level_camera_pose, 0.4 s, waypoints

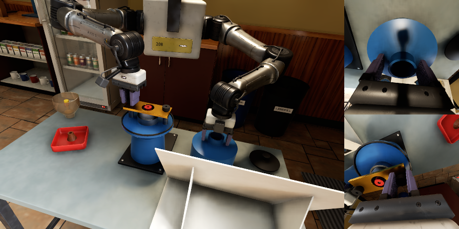R -118 322 582, 0 100 0, -91 0 41, 24. L 189 452 563, 0 100 0, 97 0 -26, 76. Camera 552, 3 54 84, 100 -6 0
R470581395500600500409500541024 L547613391500600500597500474076

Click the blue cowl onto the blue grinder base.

R471581395500600500476500597014 L548613391500600500597500474046
